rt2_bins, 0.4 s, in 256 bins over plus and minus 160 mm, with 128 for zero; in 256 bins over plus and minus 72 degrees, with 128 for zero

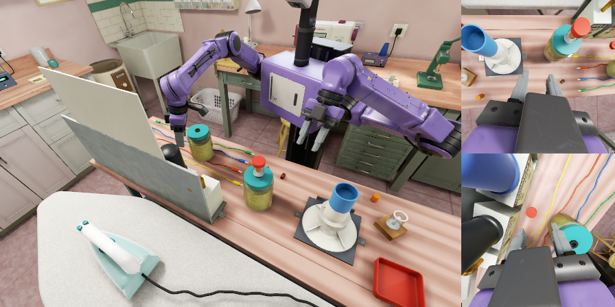R 623 -53 1021, 13 -9 -99, -53 -85 0, 53. L 360 305 1080, 50 8 -86, 17 -99 1, 38. Camera 798 569 1508, -38 -62 -69, -81 59 -8

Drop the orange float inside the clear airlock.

0 141 134 108 127 125 155 111 96 195 127 125 142 137 152
